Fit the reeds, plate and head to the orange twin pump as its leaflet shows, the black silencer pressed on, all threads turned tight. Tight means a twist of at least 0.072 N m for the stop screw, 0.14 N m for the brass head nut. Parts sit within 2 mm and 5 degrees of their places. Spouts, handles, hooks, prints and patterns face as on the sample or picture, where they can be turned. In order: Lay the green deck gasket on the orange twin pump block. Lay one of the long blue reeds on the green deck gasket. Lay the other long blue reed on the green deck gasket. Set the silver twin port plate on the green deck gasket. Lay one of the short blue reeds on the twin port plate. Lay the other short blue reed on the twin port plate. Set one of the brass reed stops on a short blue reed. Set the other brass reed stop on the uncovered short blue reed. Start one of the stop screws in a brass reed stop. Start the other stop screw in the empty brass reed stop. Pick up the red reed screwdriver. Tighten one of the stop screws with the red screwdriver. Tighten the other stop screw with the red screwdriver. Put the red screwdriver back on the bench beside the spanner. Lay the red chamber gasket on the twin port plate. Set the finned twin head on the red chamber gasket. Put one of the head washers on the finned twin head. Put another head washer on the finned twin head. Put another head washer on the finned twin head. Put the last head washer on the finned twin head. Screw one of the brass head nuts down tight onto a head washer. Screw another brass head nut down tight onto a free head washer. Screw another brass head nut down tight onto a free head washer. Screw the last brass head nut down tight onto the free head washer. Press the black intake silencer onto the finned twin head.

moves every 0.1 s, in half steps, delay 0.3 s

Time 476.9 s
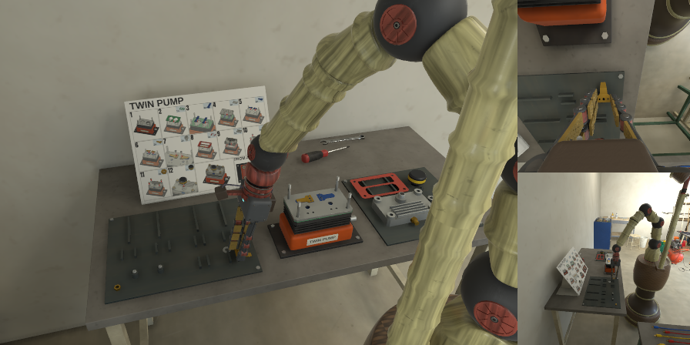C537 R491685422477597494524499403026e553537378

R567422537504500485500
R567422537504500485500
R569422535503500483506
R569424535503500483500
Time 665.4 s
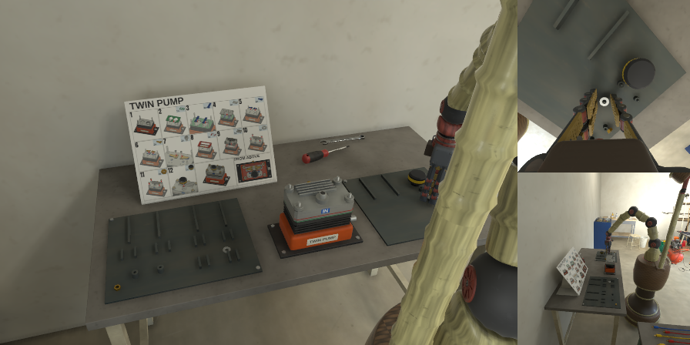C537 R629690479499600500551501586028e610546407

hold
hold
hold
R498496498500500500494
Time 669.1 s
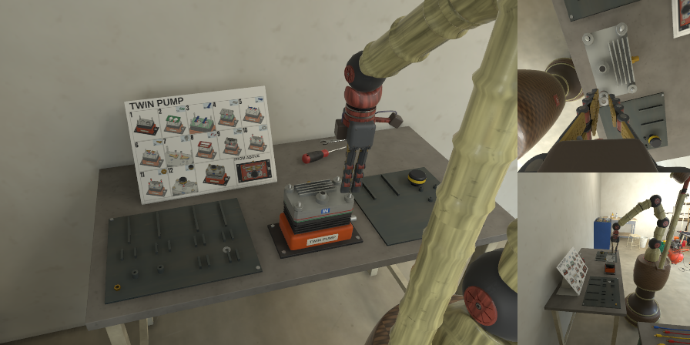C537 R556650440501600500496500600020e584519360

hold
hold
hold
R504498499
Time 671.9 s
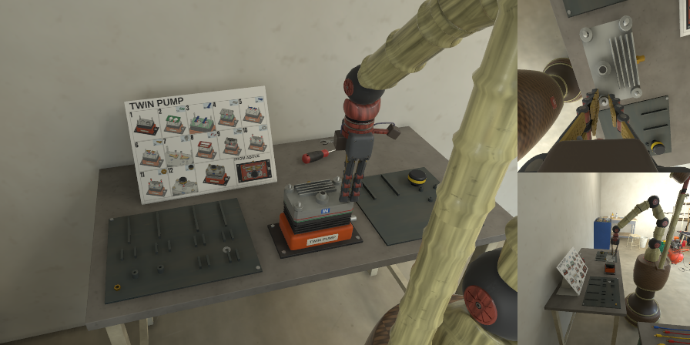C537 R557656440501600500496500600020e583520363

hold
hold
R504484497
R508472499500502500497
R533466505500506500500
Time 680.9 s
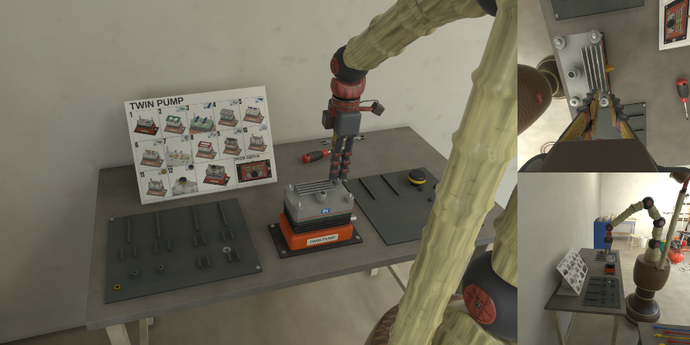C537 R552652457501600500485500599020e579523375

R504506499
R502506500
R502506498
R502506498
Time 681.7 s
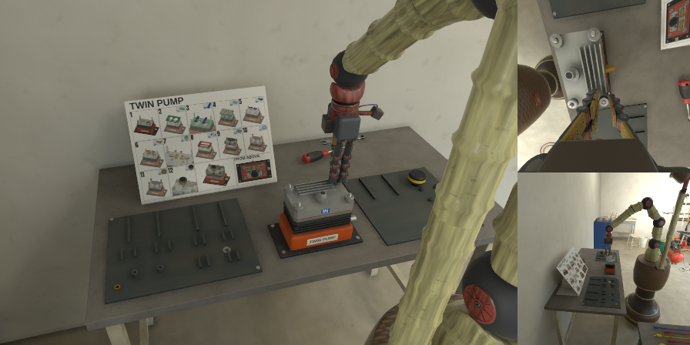C537 R552655458501600500485500599020e579524376

hold
hold
R502498498498500500511
hold
hold
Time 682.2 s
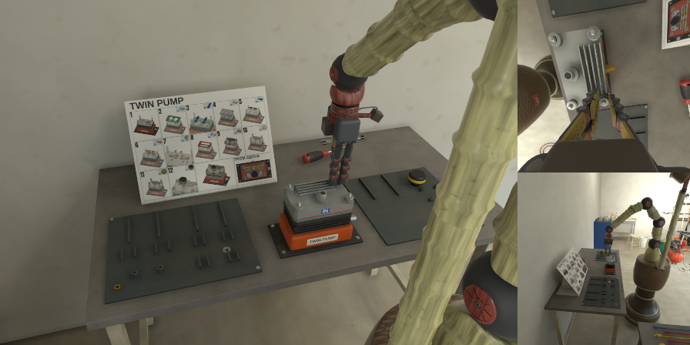C537 R552656457501600500485500599020e578524377

hold
hold
hold
hold
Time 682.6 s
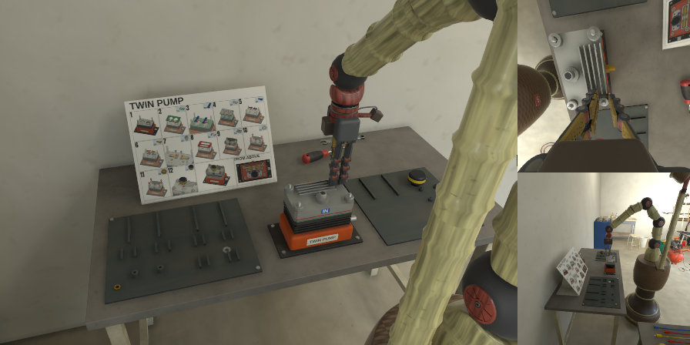C537 R552656457501600499485501599024e578525377

hold
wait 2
R504496497
hold
hold
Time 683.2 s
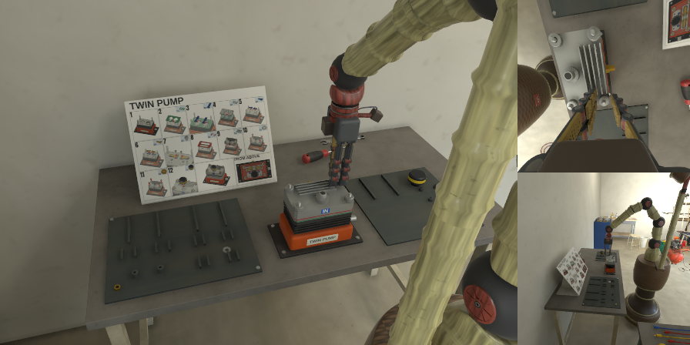C537 R552656457501600499485501599031e578525377

R502498498
hold
R502496498
R502486498
R495474497502504500469
R476464490503518495500
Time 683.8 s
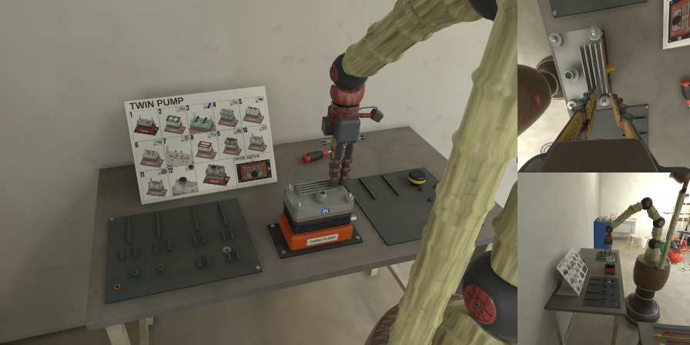C537 R552656457501600499485501599031e578525377

R454464481507534493500
R433474475511548490500
R419488467512558488500
R413494466514562488500
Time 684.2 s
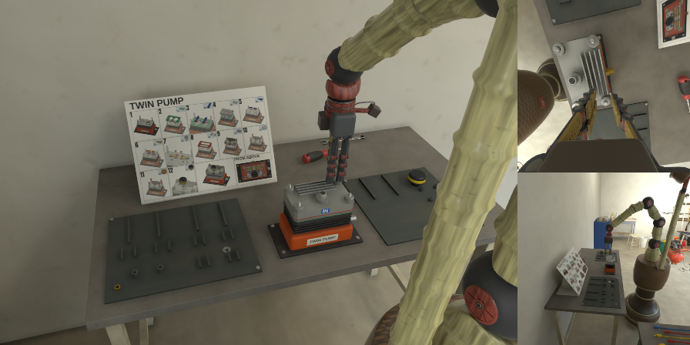C537 R548651456503600501494499600031e578523375

R414496468517562491500
R417502467519562493500
R417512467519562493500
R422528468521562494500
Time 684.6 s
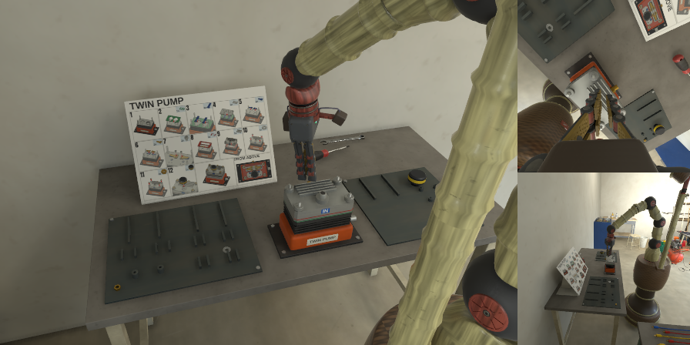C537 R530649450515599508536487593005e571523371

R426540472524562496500
R435550472526560496500
R439558474528560497500
R439562476530558499500
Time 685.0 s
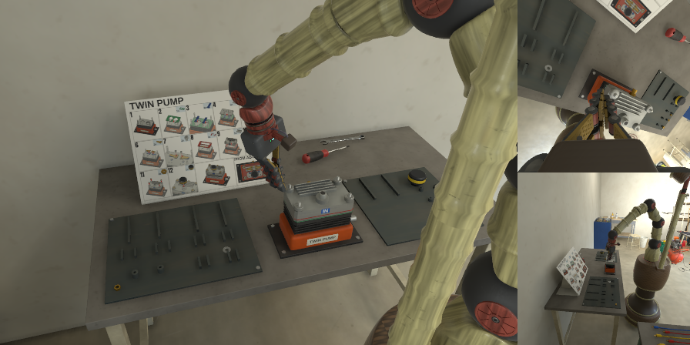C537 R512653443526595514571471564000e558527372

R439562476532556499500
R439562474535556500500
R439562476535556502500
R448558478533550503500
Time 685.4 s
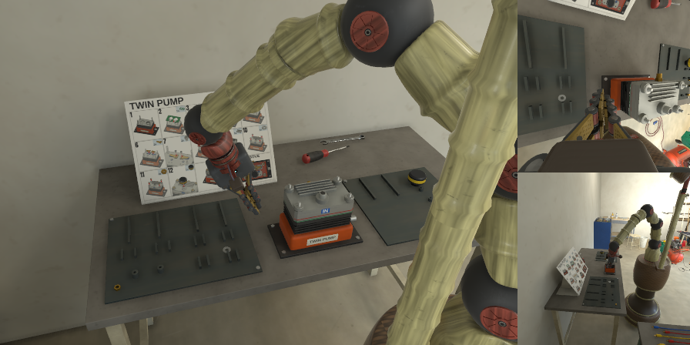C537 R500665439536591519588460526000e542537375

R458552481529540501500
R476540488516524501500
R493528495507508503500
R502510498
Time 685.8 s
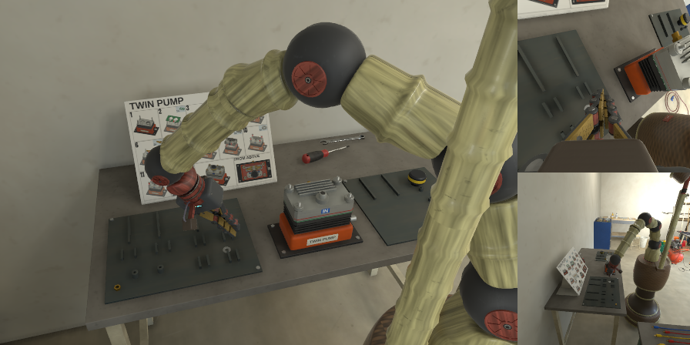C537 R485680433547584526587458475000e525552376

R504500497
hold
hold
hold
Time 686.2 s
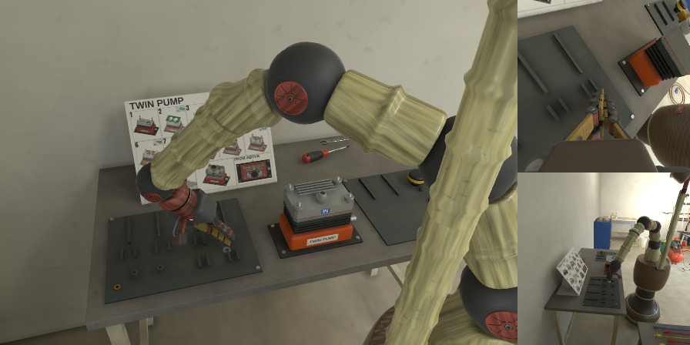C537 R483686432549583527586461467000e519558376

hold
R502494500
hold
hold
hold
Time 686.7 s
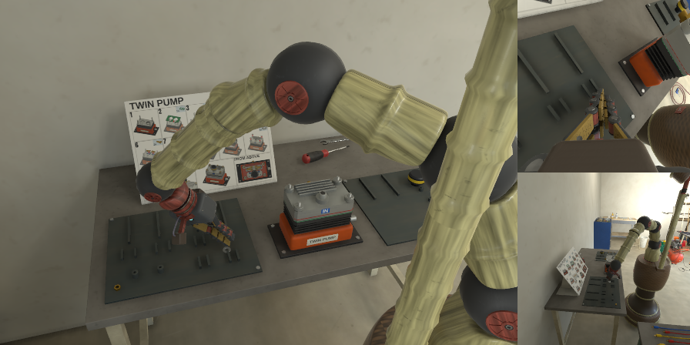C537 R483686433548583527586461467000e519558376

R502502498
R504508497
R504512497498500500500
R504512499
R504510499
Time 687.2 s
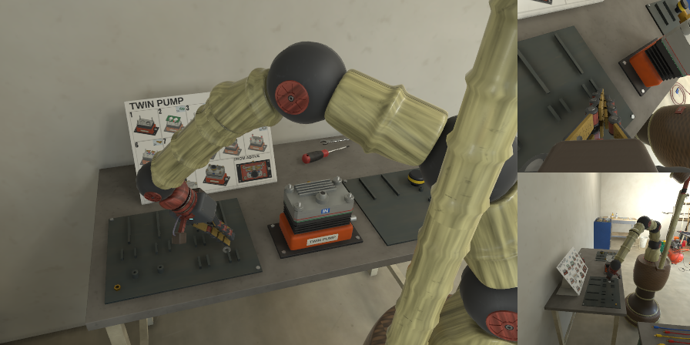C537 R483686433548583527586461467000e519558376

R502508498
R502502498
hold
hold
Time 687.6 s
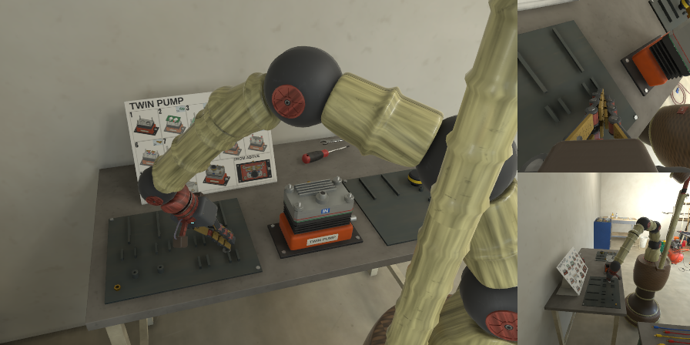C537 R483690433548584526586460468000e518560377

hold
R502500502500504500500
R501502506500508500500
R503502506500516500500
R505502503500522502500
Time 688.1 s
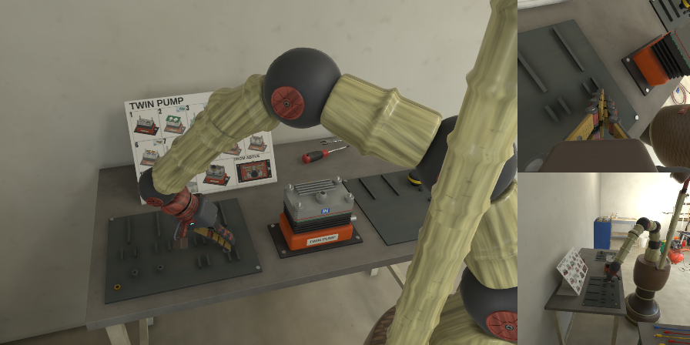C537 R483690433548584526586461468000e518560377

R504502501502526500500
R506502499502526500500
R506502497502526500500
R506502497502526500500
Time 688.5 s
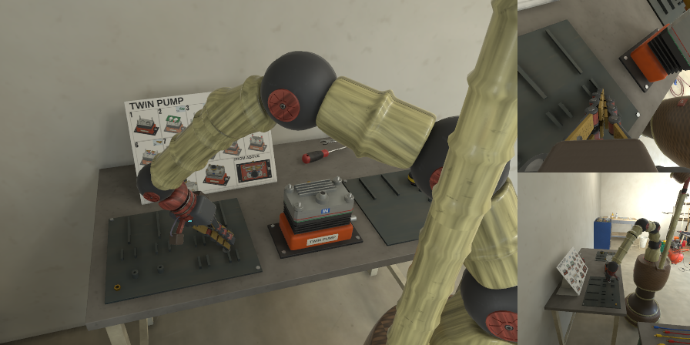C537 R483690433551584520582460459000e517563380

R506502497500526500500
R506502497500528502500
R506500497502528502500
R506502499502526500500
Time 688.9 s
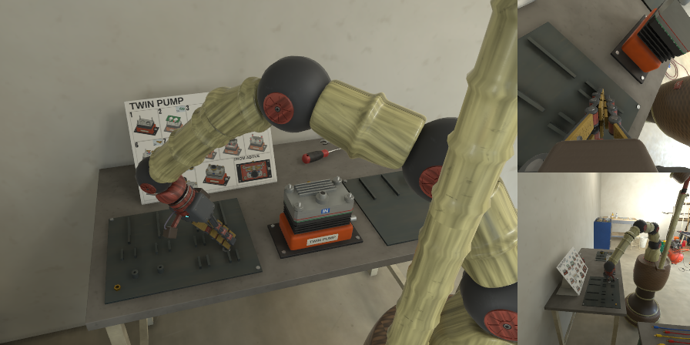C537 R483690433554583511572460444000e516566383

R512502500502520498500
R521502503502516500500
R527502506502514500500
R529502505502512500500
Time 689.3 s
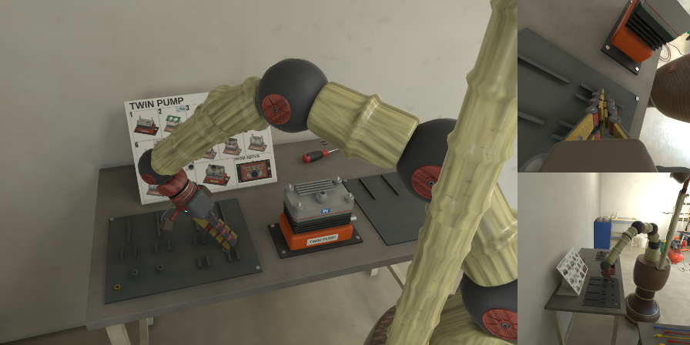C537 R483690433555584501561460432000e516568387

R527502504500512500500
R523504502500510498500
hold
R510504498
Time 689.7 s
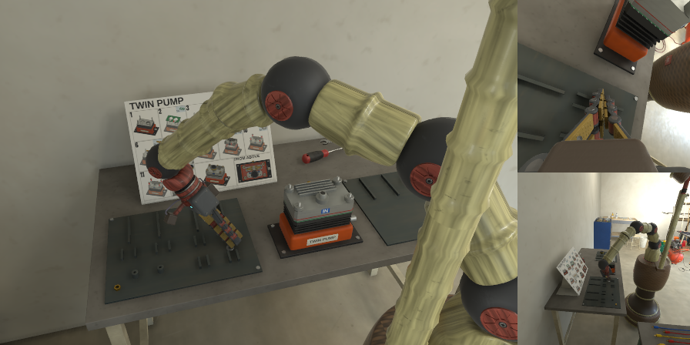C537 R487690434555584494552461424000e518568389

hold
hold
R512504498500504500500
R518504501502506500500
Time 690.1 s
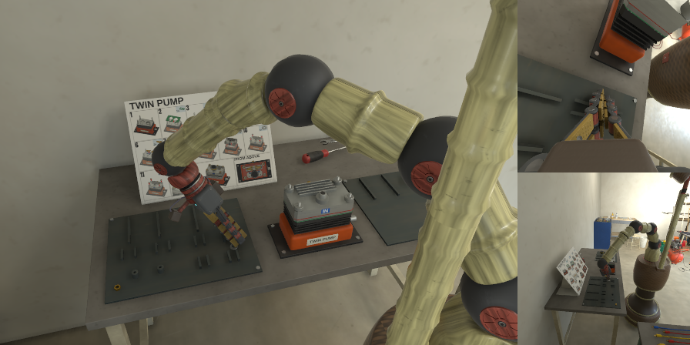C537 R489690435554583492549460422000e519568391

R527504502502510498500
R529504501502512498500
R529504503500512498500
R529504503500512498500
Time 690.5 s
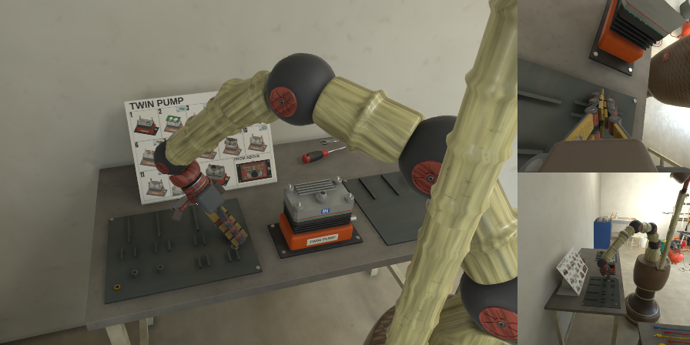C537 R490690435554584491547461421000e520567391

R527504502502514498500
R520502497502518498500
R513504496502524498500
R510504496500526500500
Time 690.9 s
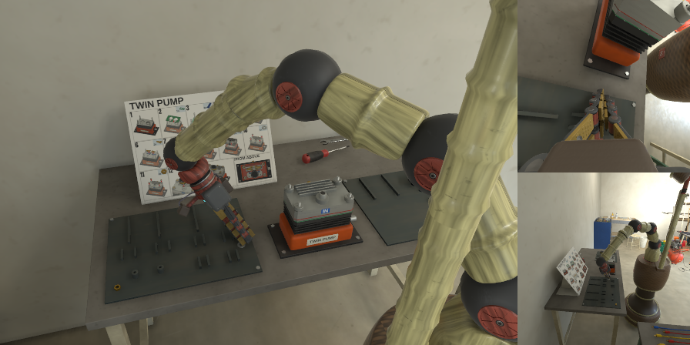C537 R494690436553583486541461418000e522566394

R507502495500528500500
R507502495502528498500
R505502495502528498500
R505502495500528500500
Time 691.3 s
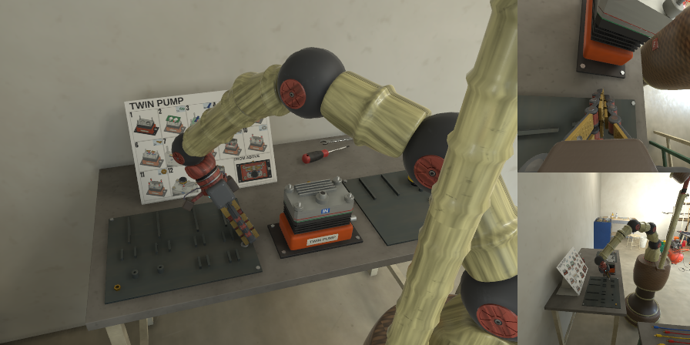C537 R496690436550583478526461412000e524567396

R505502495500528500500
R505502495502526498500
R502502502502522498500
R500504510500516500500
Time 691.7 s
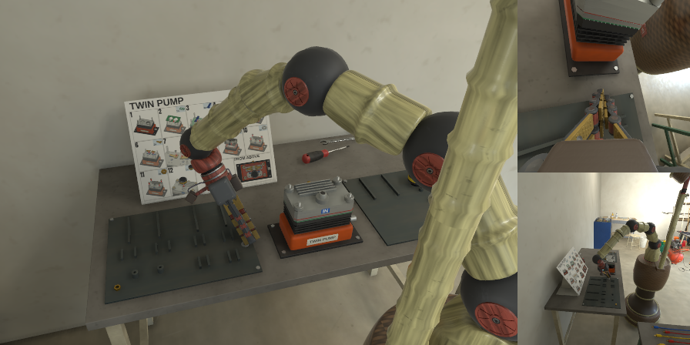C537 R497690435545583468507461408000e526568400

R498504523500510500500
R494502536
R492502540
R492502540
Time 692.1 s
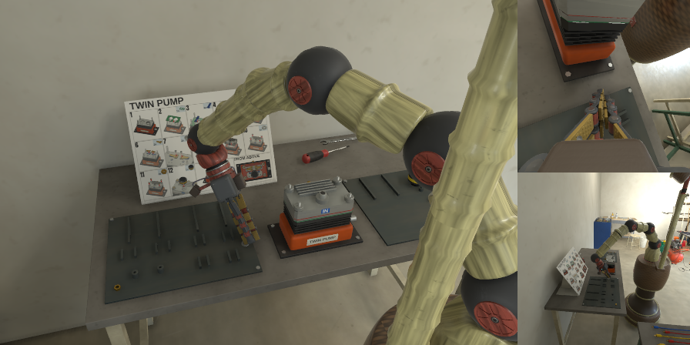C537 R497690436540583461492460409000e528569403

R492502540
R494502539
R494502539
R492502540
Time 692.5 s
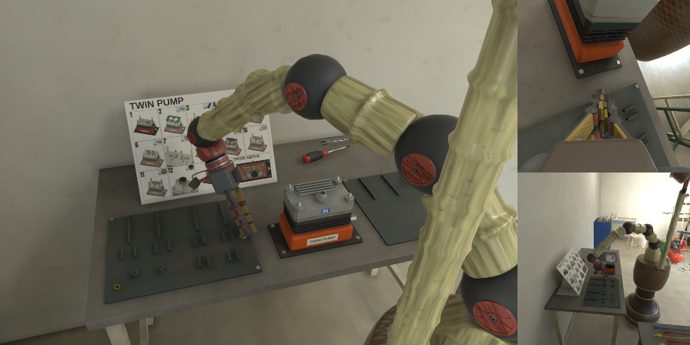C537 R495690442539582459490460409000e527574407

R492502540
R494502539
R494502539
R494500539
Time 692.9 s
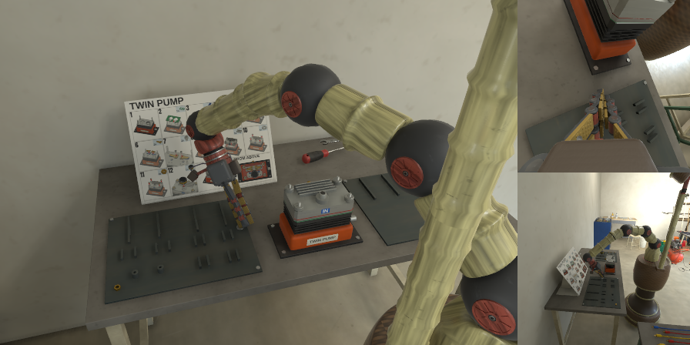C537 R493690451539582459490460409000e526580411

R492500540
R492500538
R495500531504496501500
R499502520504488501500
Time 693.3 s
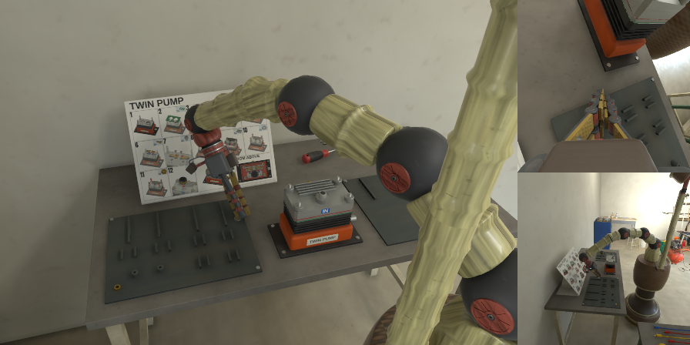C537 R490690461539582459490460409000e525587416

R500500512504480501500
R501500508502476500500
R501502508502472500500
R501502506502472500500
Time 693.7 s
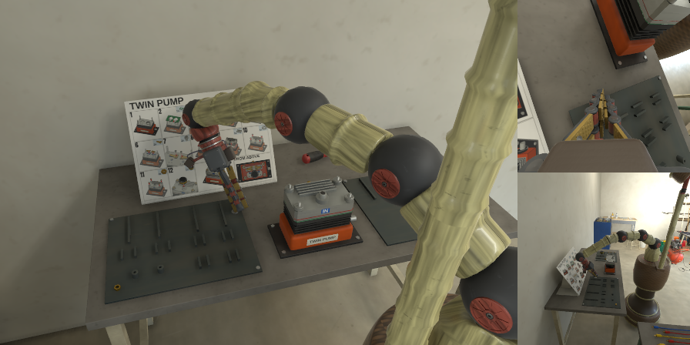C537 R489690467540583461492460409000e524593418

R501502508502472500500
R500502510500472500500
R500502512500472502500
R500504514502474502500
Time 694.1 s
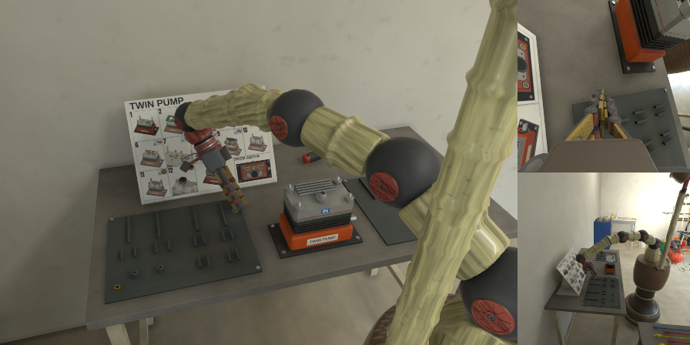C537 R488690469547583470511461409000e521593416

R500502514502474500500
R500502514502472500500
R498502512502472500500
R500504510500472500500
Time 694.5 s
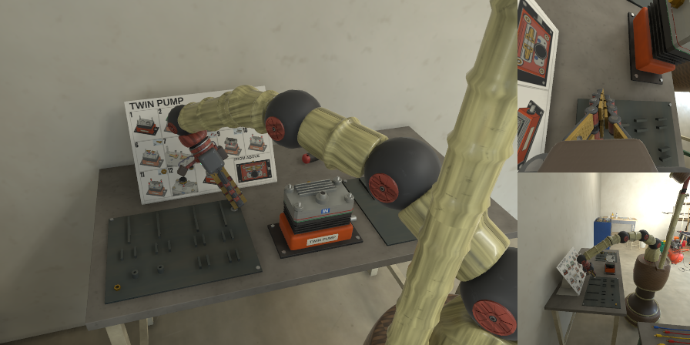C537 R488690471551583479528461412000e519593414

R500504512500472500500
R502502514502472500500
R504502513502480500500
R507502517500490500500
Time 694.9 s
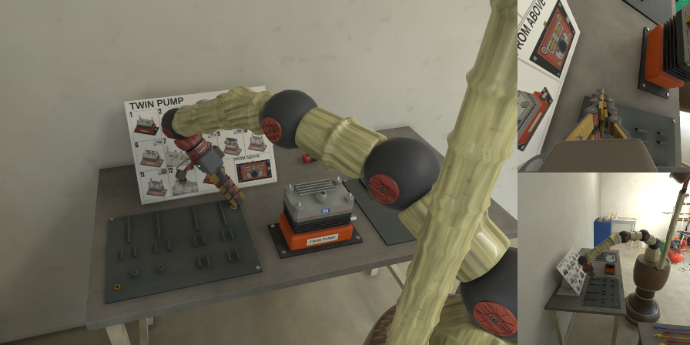C537 R487690475555583491547460421000e517591412

R510504521
R511502518
R510502512502500500500
hold
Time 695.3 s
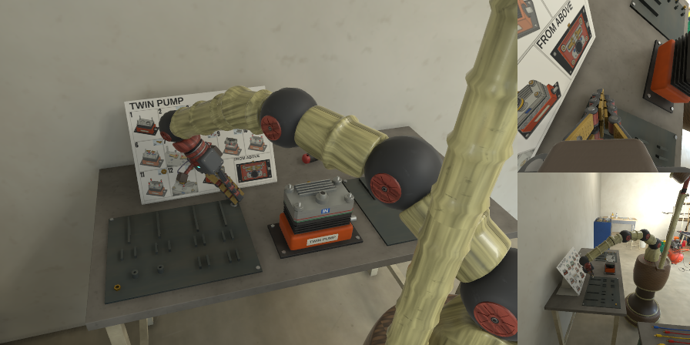C537 R487690478556583499557460428000e517590411

hold
hold
R505502503
R505502507
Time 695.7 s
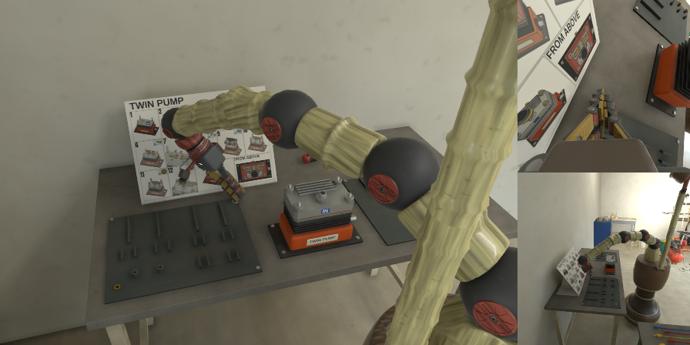C537 R488690481556583499558460429000e518592412

R505502507
R503502508
hold
hold
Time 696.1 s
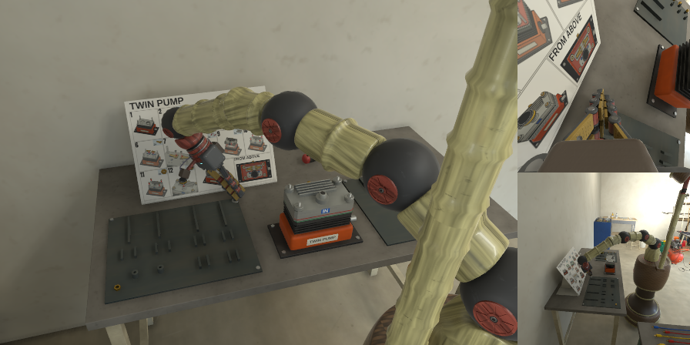C537 R488690482556583499558460429000e518592413

hold
R507502503
R507502507
hold
hold
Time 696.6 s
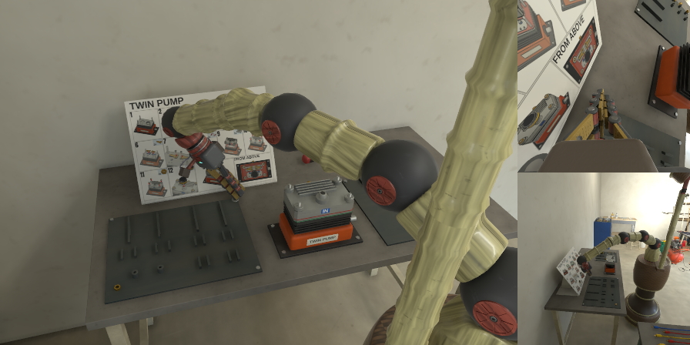C537 R488690483556583499557460429000e517594413

hold
R504498497
R504490497
R504482497501500504529
R504478497498500527500
